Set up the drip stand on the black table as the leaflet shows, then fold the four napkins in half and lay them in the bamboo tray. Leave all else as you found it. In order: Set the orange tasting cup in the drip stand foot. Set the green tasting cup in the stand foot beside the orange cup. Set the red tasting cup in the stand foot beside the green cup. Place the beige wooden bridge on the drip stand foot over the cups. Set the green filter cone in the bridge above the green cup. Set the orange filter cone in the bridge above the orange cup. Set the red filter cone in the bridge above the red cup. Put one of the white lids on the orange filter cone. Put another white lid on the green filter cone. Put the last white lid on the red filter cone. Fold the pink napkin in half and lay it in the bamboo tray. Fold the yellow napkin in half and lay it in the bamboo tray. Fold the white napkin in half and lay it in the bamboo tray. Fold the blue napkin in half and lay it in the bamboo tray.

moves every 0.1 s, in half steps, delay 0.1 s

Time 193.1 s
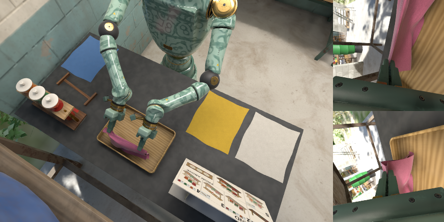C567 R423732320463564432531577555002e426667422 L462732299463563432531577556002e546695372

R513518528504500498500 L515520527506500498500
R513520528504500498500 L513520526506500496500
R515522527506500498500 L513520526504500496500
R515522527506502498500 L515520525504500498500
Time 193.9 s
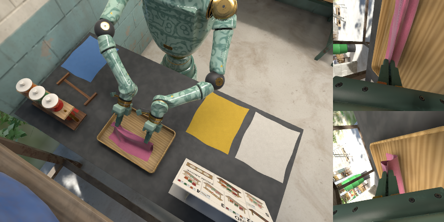C567 R429741332465570437534572561002e421668424 L468742310465570437534572561002e553701375

R515520527504500498500 L515520527504500496500
R515518527504500498500 L515518527504500498500
R515516527506500498500 L515518527506500498500
R515516529506502498500 L515518527506500498500
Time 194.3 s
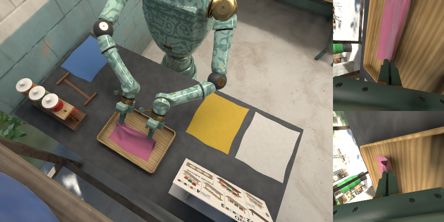C567 R433746338467573440535568564002e420668425 L472747317467573440535568564002e557703377

R515516529504500498500 L515516529504500496500e516504505
R515516529504500498500 L517514529504500496500
R515514529506500498500 L515514527504500498500
R513512524 L513512524504500498500
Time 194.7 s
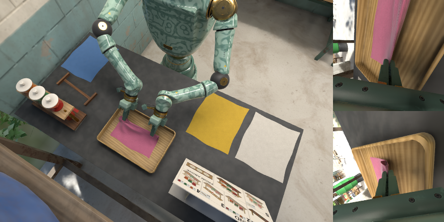C567 R436750344468575442537566566002e418669426 L475750322468575442537566566002e561705378

R509506516502500498500 L509508516
R504502510 L504504510
L502500504
hold
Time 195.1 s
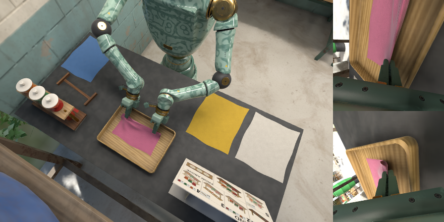C567 R438751347469576443537564567002e418669426 L476752325469576443537565567002e562705379

R500500500
R500500500500500500522 L500498500502500500522
hold
hold
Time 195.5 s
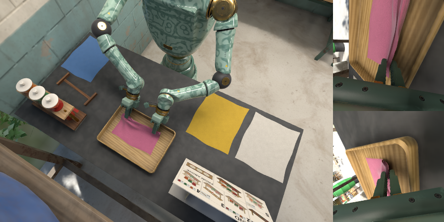C567 R437751347469576443537564567024e418669426 L476751325469577444537564567024e562705379

hold
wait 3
R502492506 L502492506
R504484510500500500503 L504486510498500500503
R506478512 L506480512
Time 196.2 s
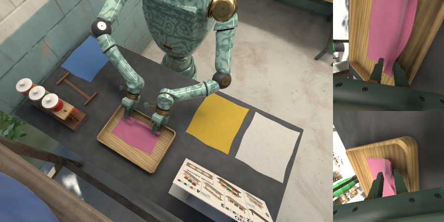C567 R438750348469577443537564567024e417667426 L477750326469577444538564567025e563705379

R509476514500500500503 L509476514500498500503
R509474516 L509472516
R509468518500500502503 L509470520500500500503
R511466520 L511466520
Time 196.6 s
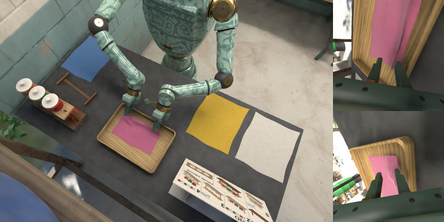C567 R440745351469576443537564567033e415662426 L478745329469577443537564567033e566705379

R511466520 L511466520
R511470518 L509470518
R509476516 L509476516
R504484510 L506486510
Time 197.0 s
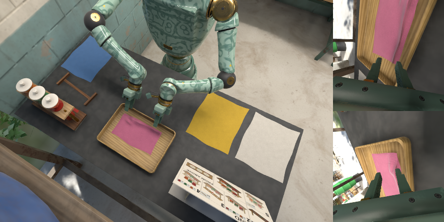C567 R442738355469576443537565567033e413657427 L481738333469576443537565567033e568705379

R500494504502502500503 L502496504500500500503
R500500500
hold
L500498500
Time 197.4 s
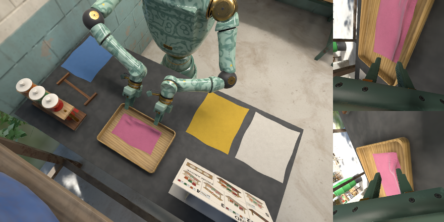C567 R442737355469577444537564567036e413656427 L481737334469576443537564567036e568705379

hold
hold
hold
R511494514504500496500 L509496514506500496500
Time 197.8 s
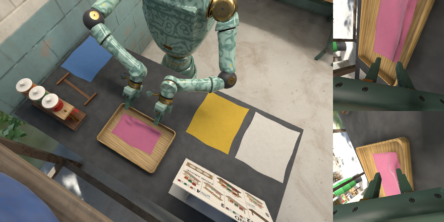C567 R442737355469577444537564567036e413656427 L481737334469576443537564567036e568704379

R521488531512500492500 L519490531514500493500
R530484547520500489500 L532484547520500489500
R538482559524498487500 L540482558524500487500
R543480562526498487500 L543480562526500487500
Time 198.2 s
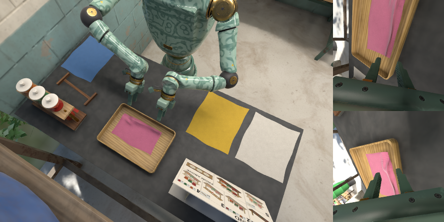C567 R449734365476585454542552575036e411652428 L488734343475585454541552575036e571704379

R543480566528500487503 L543480562527500485503
R543478566527500485500 L543478564527500485500
R543478564527500485500 L543478564527500485500
R543478566527500485500 L543478564527500483500
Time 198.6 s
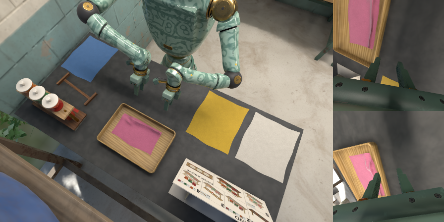C567 R458729379485595472546531583039e409648429 L497729357485595472546531583039e574699376

R543478566527500485500 L545478564527500483500
R543478564527500485500 L545478566529498485500
R543478564528500487500 L543478564529498485500
R536480553524500489500 L534480553524500487500
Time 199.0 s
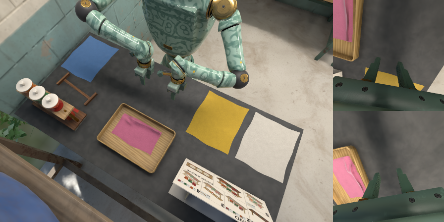C567 R467724393496600492548509587039e409646430 L507725371496600492548509587039e578689370

R525486537518500491500 L525486537516500491500
R513494520 L515492519510500496500
R504498508
hold
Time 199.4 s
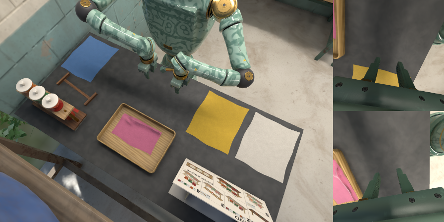C567 R471722398500600500548500588039e409647429 L510723376500600500548500588039e580685369

hold
hold
B500504500
B500511500
L502500500 B500519500
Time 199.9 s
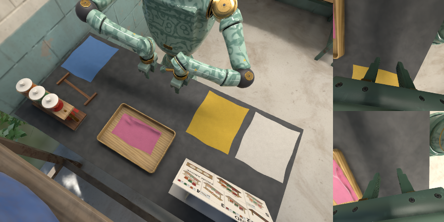C567 R471722398500600500548500588039e411647428 L511722375500600500548500588039e582685367

B500526500
B500533499
B501539499
B501544500
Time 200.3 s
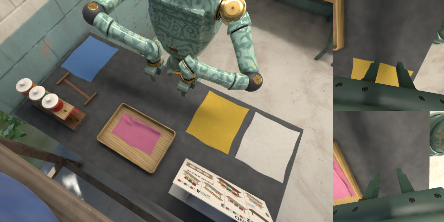C567 R483722392500600500549500587039e423647422 L522723369500600500549500587039e594685360

B500548500
B500552500
B501553499
B501554499
